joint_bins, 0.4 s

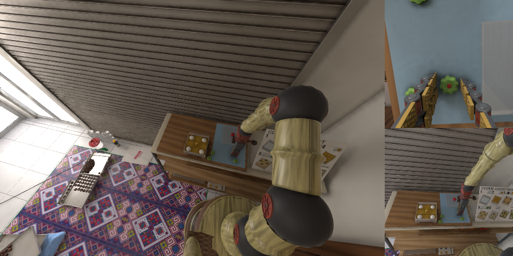R joints 3 16 43 100 -2 22 -85, 490 -35 45, -1 0 -100, 100 -10 -1, 39. Torso joints 301. Base. Camera 36 181 945, 56 9 -83, 15 -99 -1

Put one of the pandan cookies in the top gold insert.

128 128 128 128 129 128 127 56 128 128 128 128
